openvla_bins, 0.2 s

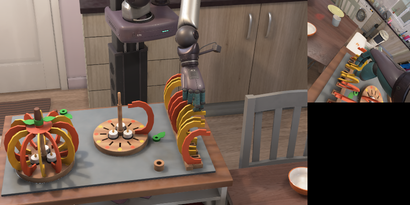R 146 10 1589, -1 83 55, 18 54 -82, 16, tips 15 32 124, 24 63 126, 6 63 125, -10 40 66, -22 39 59. Base. Camera 1076, 1 -83 -56

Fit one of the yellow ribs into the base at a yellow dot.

128 134 132 128 128 128 41 128 128 128 128 128 128 128 128 128 128 128 128 128 128 128 128 128 128
